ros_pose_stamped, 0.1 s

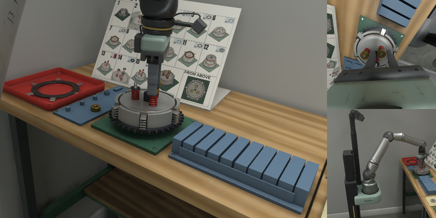R 580 152 108, 0 0 -100, -90 -44 0, 32. Camera 23 -224 372, 77 48 -43, 55 -83 7
pose: {position: {x: 0.5798, y: 0.1522, z: 0.1081}, orientation: {x: -0.850, y: 0.527, z: -0.001, w: 0.001}}
gripper: {position: 0.0323}

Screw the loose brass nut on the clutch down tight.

pose: {position: {x: 0.5799, y: 0.1521, z: 0.1081}, orientation: {x: -0.954, y: 0.301, z: -0.001, w: 0.001}}
